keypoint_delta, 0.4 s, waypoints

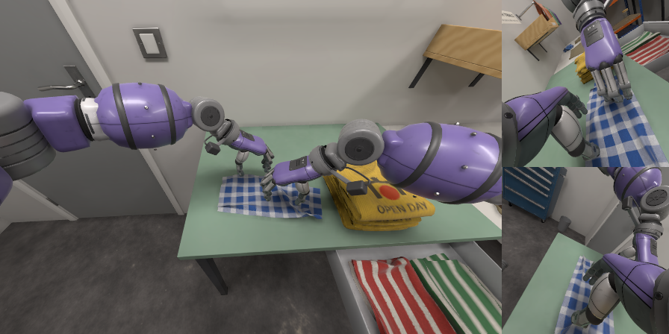R 86 373 256, -1 100 0, -97 -2 23, 62, tips 15 8 124, 21 85 125, 4 86 125, -13 86 121. L 9 368 356, 3 100 1, -97 3 -25, 62, tips 15 -9 125, 21 -85 126, 3 -85 125, -13 -86 121. Base. Head 0 45. Camera 1250, 0 71 71, 100 0 0

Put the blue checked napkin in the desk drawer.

R467511502509498517495500480t500500500i500500500m500500500r500500500 L550519492486499519500503477t500500500i500500500m500500500r500501500 B500500500
